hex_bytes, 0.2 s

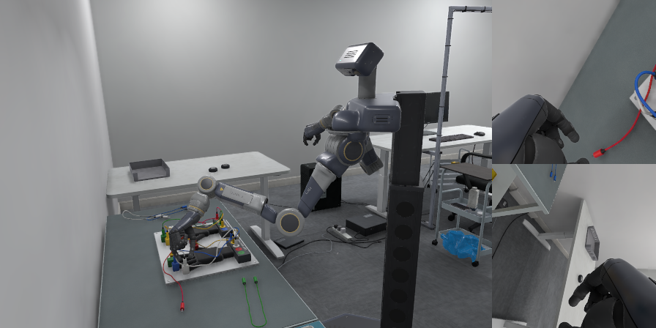R 323 379 1834, 3 77 64, -100 0 5, 11, tips 15 28 124, 15 65 125, 6 44 74, -10 40 66, -21 39 60. L -221 567 1042, 17 89 -43, 93 0 36, 11, tips 15 -28 124, 15 -65 125, 6 -44 74, -10 -40 66, -21 -39 60. Base. Camera 1451, -1 25 97, 100 4 0

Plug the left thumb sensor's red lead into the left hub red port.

800800800800800800E0B80080080080080080080080080080080080080080080075476793E85F65E88FE21800800800800800800800800800800800800800800800800800800
